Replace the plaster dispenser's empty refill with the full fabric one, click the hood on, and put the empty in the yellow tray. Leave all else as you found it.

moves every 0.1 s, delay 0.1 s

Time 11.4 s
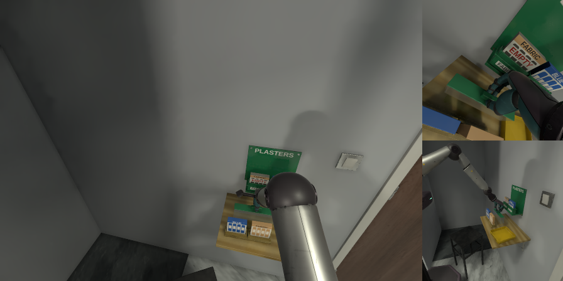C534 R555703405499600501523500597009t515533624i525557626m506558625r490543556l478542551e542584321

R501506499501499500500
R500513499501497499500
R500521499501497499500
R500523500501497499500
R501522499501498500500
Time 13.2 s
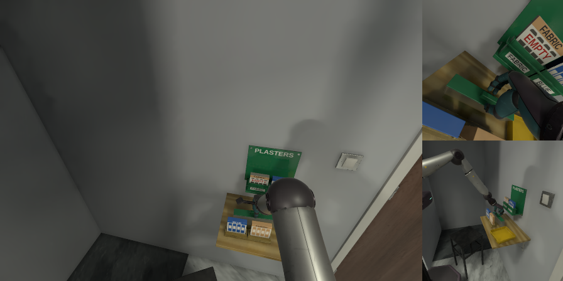C534 R556712406500600502519498598033t515522625i524571626m506570625r490541558l478539553e544591324

R500495499l500500502
R500488499r500500502l500501503
R500480499r500500502
R501472499r500500502
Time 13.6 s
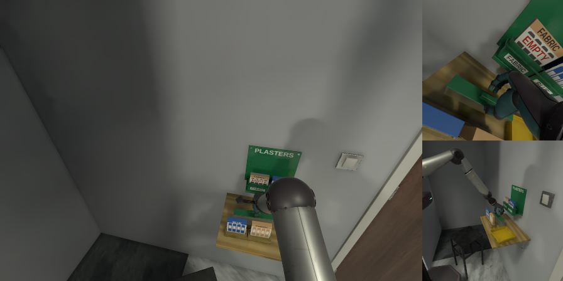C534 R555710406500600502519498598034t515522624i524572625m506571625r490541562l478540557e544590323

R501462501r500500502l500500501
R502451502r500500502
R502442504500501500500r500500502
R502436504499501500500l501499501
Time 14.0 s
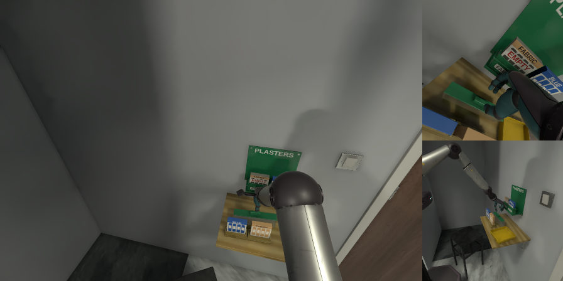C534 R556696407500600502520498598034t515522624i524572625m506571625r490541565l478540558e544579318

R501434505r500499501
R501433506499501500500
R502435511
R504439520499502500500
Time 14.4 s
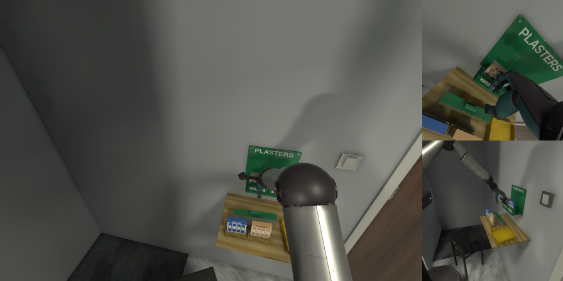C534 R556677409500600501521499598034t515522624i524572625m506571625r490540566l479539559e543571313

R506451531
R508469541
R509488542499501499500
R507502533
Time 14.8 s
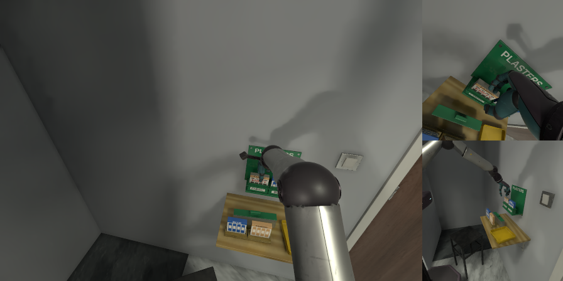C534 R558663419500600500522500598034t515522624i524572625m506571625r490540566l479539559e544569312

R505507520
R502506508
hold
hold
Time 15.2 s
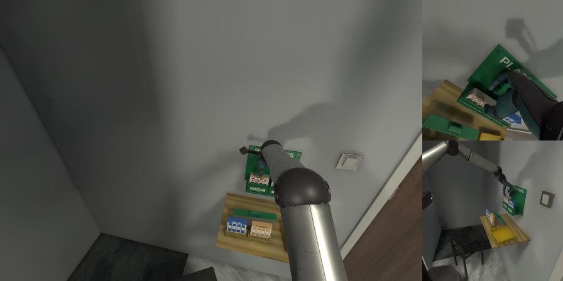C534 R559664426501600500523500597034t515522624i524572625m506571625r490540566l479539559e545578317

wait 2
R501499499
R501502499
R501508498
R501516498500501501500
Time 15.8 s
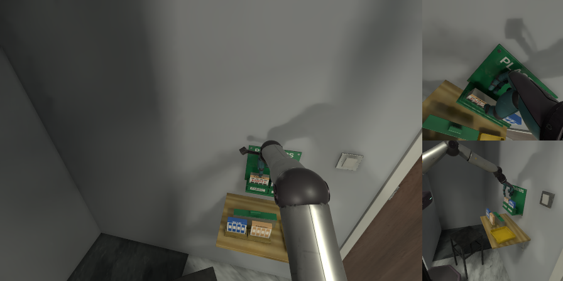C534 R559665427501600500523500597034t515522624i524572625m506571625r490540566l479539559e545578318

R501522498
R501525498t500505500i500496500m500495500
R501523498
R501518498t500505500i500496500m500495500
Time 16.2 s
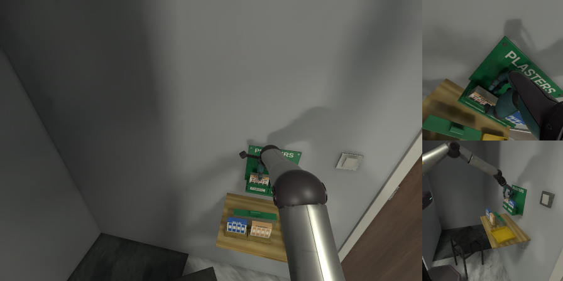C534 R559672426500600500523500597030t515524624i524570625m506569626r490540566l479539559e545582320

R501510498t500504500i500496500m500495500
Rt500504500i500496500m500495500
Rt500504500i500496500m500495500
Rt500504500i500496500m500494500
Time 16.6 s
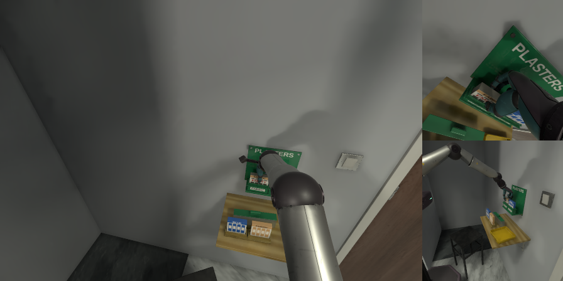C534 R559676426500600500524500597019t515529625i524565625m506563626r490540566l479539559e545583320

Rt500499500i500496501m500500499
R500498499i500496500m500500499
R500492499i500494500
R500483499t500508498i500498499m500496499
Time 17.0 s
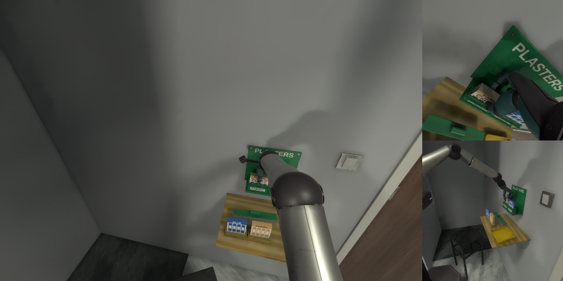C534 R559676426500600500524500597019t515528625i524561626m506562625r490540566l479539559e545583320

R501471498t501515496i499496498m500493498r500500498l500500498
R501464498t501519495i499495497m500492497r500500497
R501460496t501516495i499493497r500500497l501500497
R500460493t501515496m499492497r500500497
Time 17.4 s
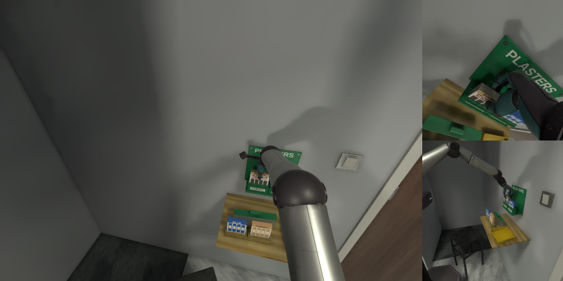C534 R559669426500600500524500597015t515531624i524561625m507561625r490540564l479539558e545580319

R500466480r500500497l501501497e495472482
R501475465r500500497
R513491455
R527506452501500500500r500501497l500500498
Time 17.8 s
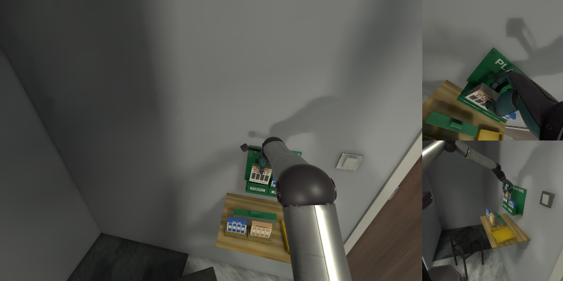C534 R559657420500600500524500597015t515531624i524561625m506560625r490540560l479540554e544567310

R542521460
R552529469
R556534477r499501498l500501498
R558535480
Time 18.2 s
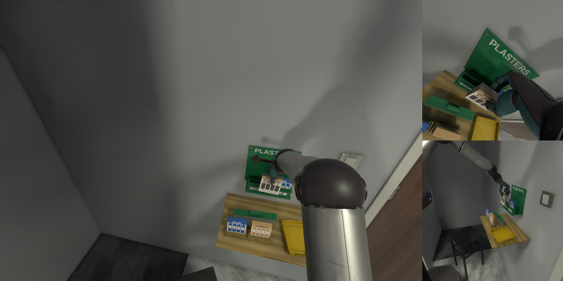C534 R570662409500600501524499597015t515531624i524561625m506560625r491541558l479540553e551563307

R559535481
R559535482r500502499l500501499
R559536486501500500500
R558538491
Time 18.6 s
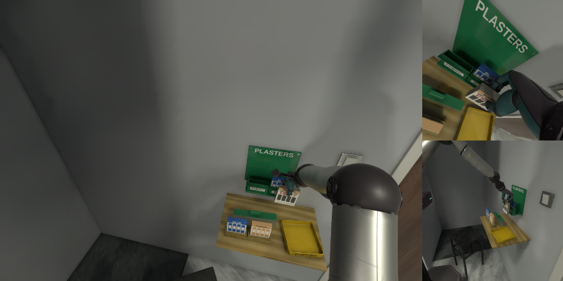C534 R591676402500600500523500597015t515531624i524561625m506560625r490542556l478541551e571569308

R554539504
R548541517
R537543526
R527545528501501500500
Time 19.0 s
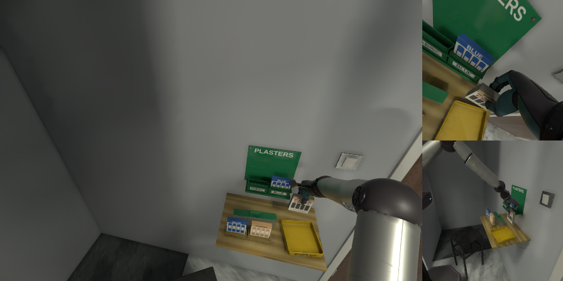C534 R606687403500600501523499597015t515531624i524561625m506560625r490543556l478542551e582579310

R516540521
R508532512
R503520504
hold
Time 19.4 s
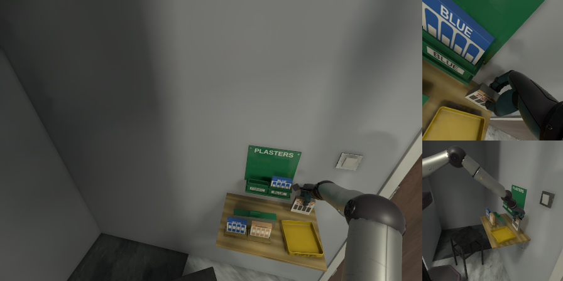C534 R613700410500600501524499597015t515531624i524561625m506560625r490543556l478542551e586596315

hold
hold
hold
hold
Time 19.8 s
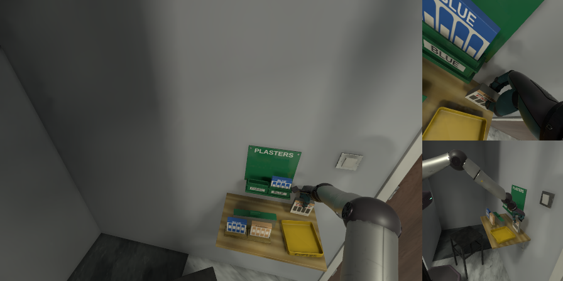C534 R613703411500600502524498597015t515531624i524561625m506560625r490543556l478542551e587598316

hold
R499499499
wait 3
R500507499499499499500t502515496m500491496
R500514500498499498500
R500522500496499498500
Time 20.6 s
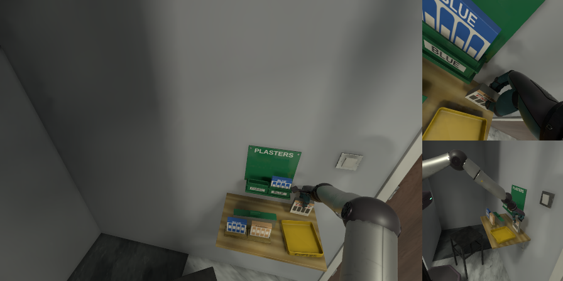C534 R613703411500600502524498597015t515531624i524560625m506560625r490543556l478542551e586598316

R499525500496499498500
R499523499497499498500
R500519498
R500511498
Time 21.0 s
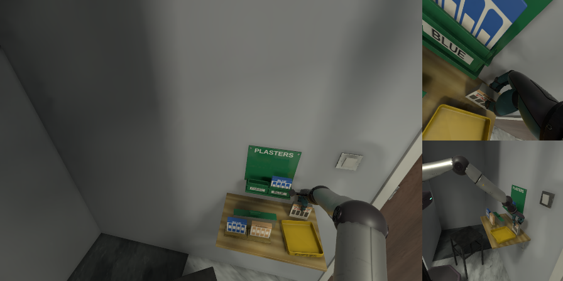C534 R613711411502600497523502597015t516530625i524560625m507560625r490543556l478542551e584605319

hold
R500502499
hold
hold
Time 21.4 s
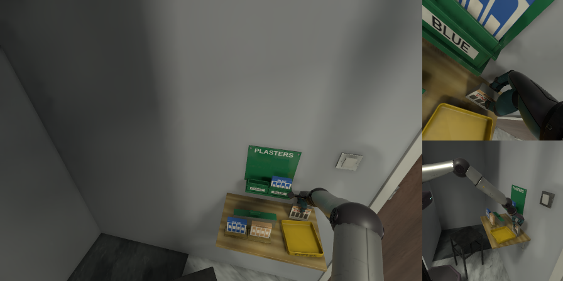C534 R613714412503600497523502597015t516530625i524560625m507560625r490543556l478542551e584607319

hold
R500499499t500508498i499497499m499496498
R500498499t500501500i500500501m500499500
R500497499t500498500i500502500m500502500
Rt500496500i500504500m500504500
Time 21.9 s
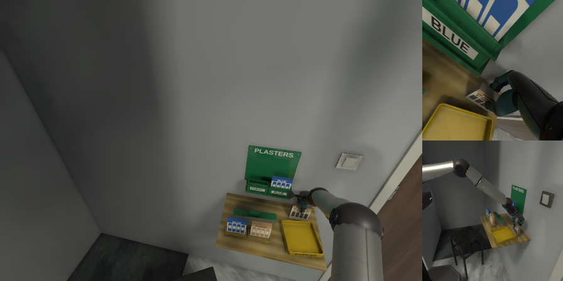C534 R613713412503600497523502597017t516529625i524561626m507561625r490543556l478542551e584607319

Rt500491499i500510499m500511499r500499502l500499501
Ri500509500m500510500r500497503l501498505
Rt499496500m500506500r500498506l500499504
Rt499500500r500499504l501498504
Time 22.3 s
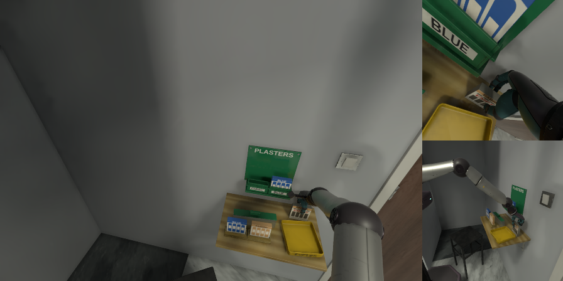C534 R613713411503600497523502597035t516521624i524571625m507571625r490541558l478540553e584607319

R500495499l500499504
R500487499r500500502l501499504
R500478499r500500502
R499472498r500500502
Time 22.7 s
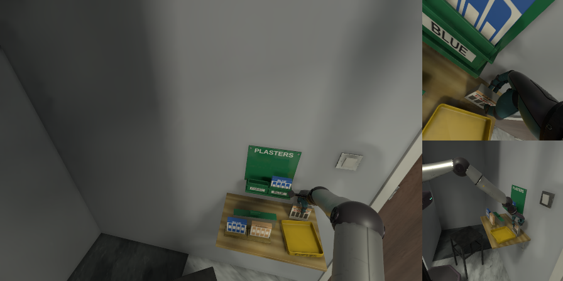C534 R613711411503600497523502597035t515522624i524571625m507571625r490540563l479539558e584606319

R495470492r500500502l500500501
R489471483r500500502
R481472470500500501500r500500502
R472474458501499501500
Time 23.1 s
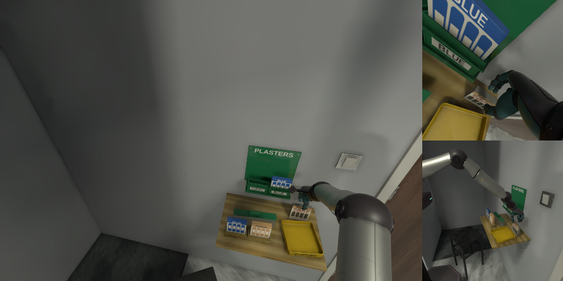C534 R610701407503600497523502597035t515522624i524571625m507571625r490540565l479539560e582593316

R462477451
R453481451501498501500
R444487459
R437494469500498502500
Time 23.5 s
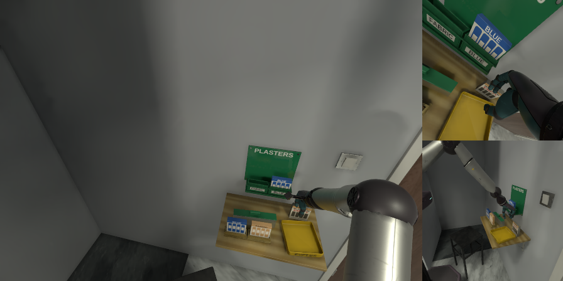C534 R597694393502600499521501598035t515522624i524571625m507571625r490540566l479539560e578576310

R432500478
R430504485501499501500
R431507489501499501500
R433509491
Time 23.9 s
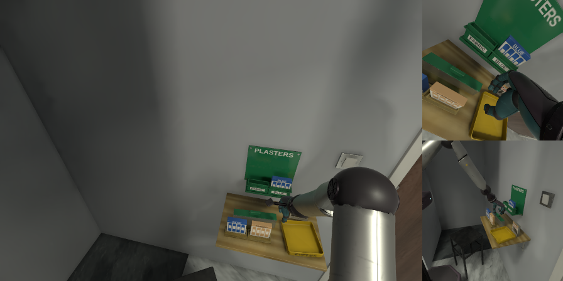C534 R574695388501600500520500598035t515522624i524571625m507571625r490540566l479539560e563570311

R444511493500499501500
R459513495
R477512496500499501500
R490508497
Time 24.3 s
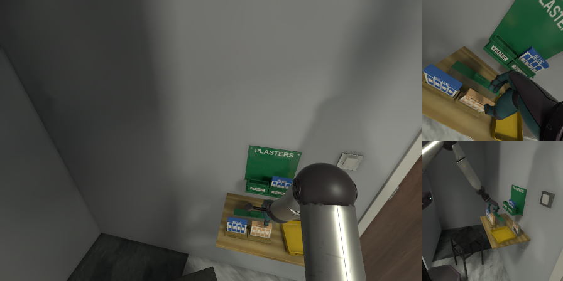C534 R560699386500600500519500598035t515522624i524571625m507571625r490540566l479539560e552571313

hold
hold
hold
R500505499
R500512499
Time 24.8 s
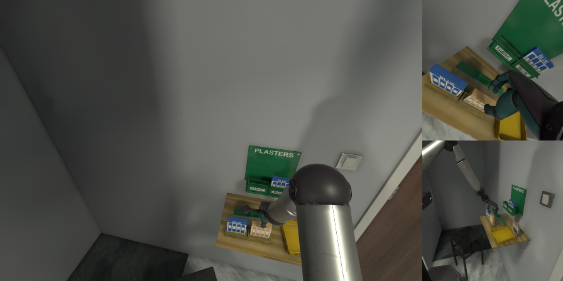C534 R558700386500600500518500598035t515522624i524571625m507571625r490540566l479539560e550572314

R500521498
R500525498t500505500i500495500m499496500
R500525498
R500521498i500495500m500496500
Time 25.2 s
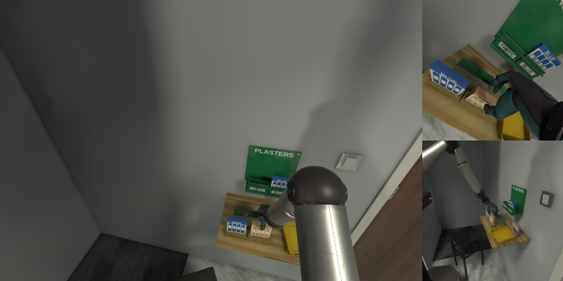C534 R558707386500600500518500598030t515524624i524569625m506569625r490540566l479539560e551578318

R501513498t500504500i500495500m500496500
Rt500504500i500495500m500496500
Rt500504500i500495500m500496500
Rt500504500i500495500m500496500
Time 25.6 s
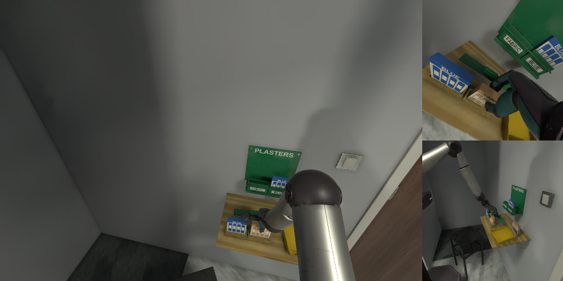C534 R558711386500600500518500598021t515528624i524564625m506565625r490540566l479539560e552580319

Rt500499500i499500500m500496500
Rm500496501
R500495499t500505499i499497499m500500499
R500486499t501512497i499494498m500498498r500500498l500501498
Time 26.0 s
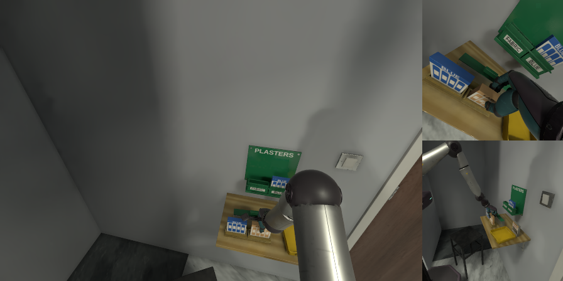C534 R558711386500600500518500598019t515528625i524562626m506561625r490540566l479539560e552581319

R500475500501500499500t501517496i499492498m500496497r500500497l501500497
R500466501i499492498m500494498l501501497
R500458506502501499500r500500497l501501497
R499451513504501499500t502513496i499491497r500500497
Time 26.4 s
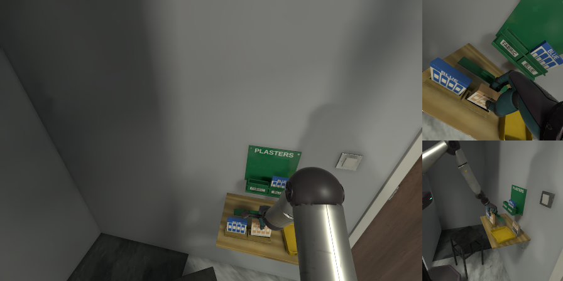C534 R558704386500600501518499598015t515531624i524561626m507562625r490540563l479539557e549574315

R496445520506501498500m499493497l500500498
R496440526507501497500r500500497l500500498
R494437529508501496500
R494435531508502496500t502514496m500494498r500501497l500501498
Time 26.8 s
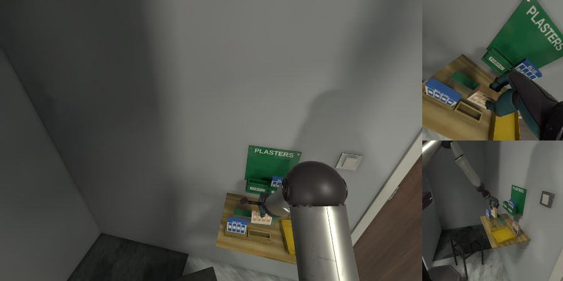C534 R557689392502600506519494598015t515531624i524561625m506561625r490540560l479540554e544567311

R495436533509502496500
R496439536509502496500
R499448542509501496500r499501499l500501499
R503461548509501496500
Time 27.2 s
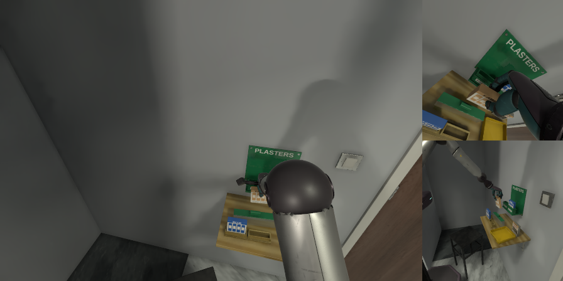C534 R556669403507599515521484596015t515531624i524560625m507561625r490541557l479541552e534562305

R505476546508501497500
R506489537507501497500r500501499l500500499
R505496524505501498500
R503499513
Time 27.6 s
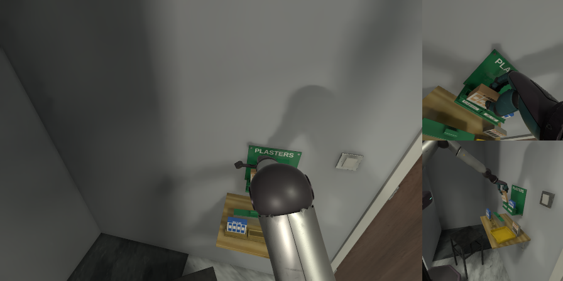C534 R557659418511597523521475594015t515531624i524560625m507561625r490542557l478542551e529567308

R502499506
hold
hold
R501499500
